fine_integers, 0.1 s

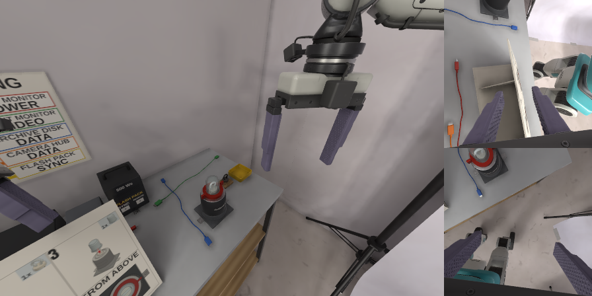R 387 -211 1210, 0 0 -100, 0 -100 0, 128. L 413 336 1094, -18 -53 -83, -68 -54 49, 50. Base. Camera 159 -14 1392, 85 -13 -51, -16 -99 0
38673,-21099,120975,-31409,-3,0,12800,41336,33559,109351,23367,-10204,640,5001,0,0,0

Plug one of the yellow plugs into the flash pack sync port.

38658,-21109,120981,-31415,-4,-5,12800,40392,33036,106933,23629,-9621,733,5001,-26,9,-2
